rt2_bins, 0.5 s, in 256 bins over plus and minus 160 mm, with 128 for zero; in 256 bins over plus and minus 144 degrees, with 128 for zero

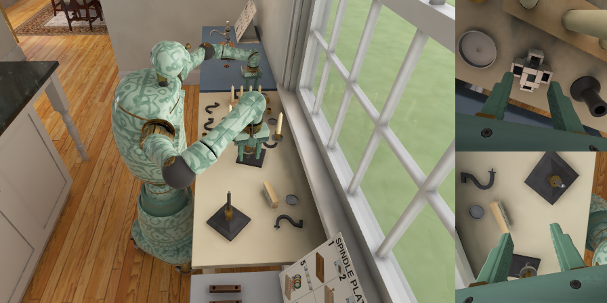R 414 -342 339, 0 0 -100, -99 -15 0, 46. L 528 568 70, -1 0 -100, -98 -21 1, 43. Base. Camera 311 -1061 1023, 3 74 -68, 100 -4 0

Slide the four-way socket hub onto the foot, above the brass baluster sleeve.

0 128 128 128 128 128 128 148 128 128 107 128 128 127 156 128 128 128
